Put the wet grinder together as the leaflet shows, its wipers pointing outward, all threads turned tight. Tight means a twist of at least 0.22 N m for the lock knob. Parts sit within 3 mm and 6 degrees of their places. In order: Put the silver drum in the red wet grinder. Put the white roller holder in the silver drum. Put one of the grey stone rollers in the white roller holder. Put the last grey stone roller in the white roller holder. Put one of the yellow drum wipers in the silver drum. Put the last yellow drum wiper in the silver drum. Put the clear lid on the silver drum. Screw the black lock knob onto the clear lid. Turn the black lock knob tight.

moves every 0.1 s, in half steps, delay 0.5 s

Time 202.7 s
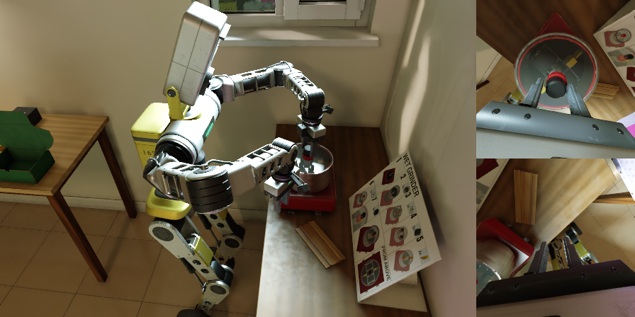C541 R516701427500600500434500425030e474625373 L547702492500600500558500418046e530660560

L500500500500478500500
hold
L500500500500500500460
L500500500500500500460
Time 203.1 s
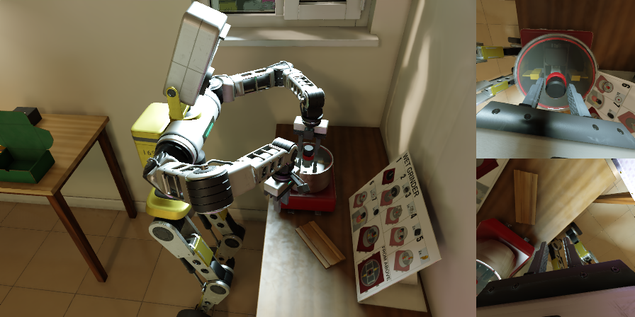C541 R517701427500600500434500425030e474625373 L547702492500600500599500485046e530660560

L500500500500500500465
hold
hold
hold
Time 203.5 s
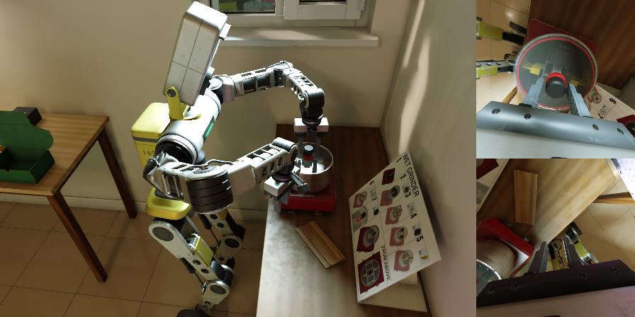C541 R517701427500600500434500425030e474625373 L547702492500600500600500495045e530660560

L500500500500546500500e500496500
L500500500500594500500
L500500500500610500500
L500500500500608500500
L500500500500608500500
L499500501500610500500
L499500501500610500500
